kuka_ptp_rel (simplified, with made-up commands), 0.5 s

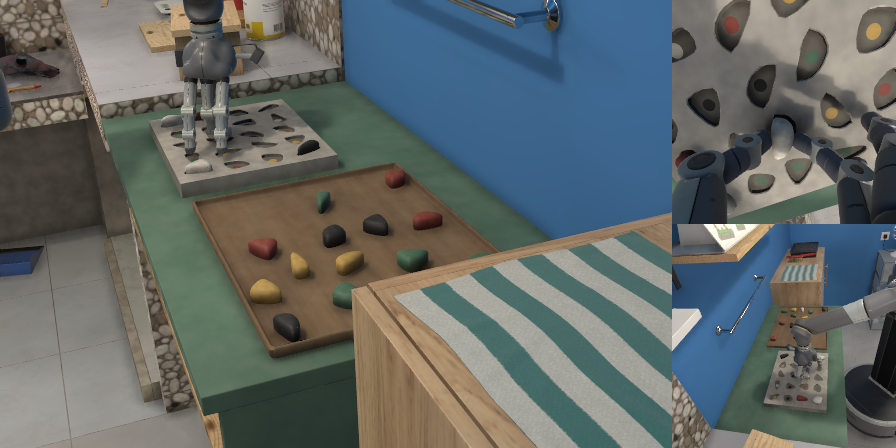R joints -35 77 -62 89 54 75 92, 661 -41 57, -1 0 -100, -94 -35 0, 21, tips 0 -25 175, 30 95 176, 0 19 178, -30 94 176. Torso joints 887. Base. Camera -622 -1006 628, 78 44 -45, 46 -88 -5

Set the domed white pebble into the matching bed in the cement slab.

PTP_REL {A1 -0.10, A2 0.33, A3 0.21, A4 0.34, A5 0.59, A6 -0.39, A7 0.30}
GRIP(20.9)
SET_thumb({thumb_x 0.0, thumb_y -8.5, thumb_z 2.0})
SET_middle({middle_x 0.0, middle_y 11.1, middle_z 4.2})
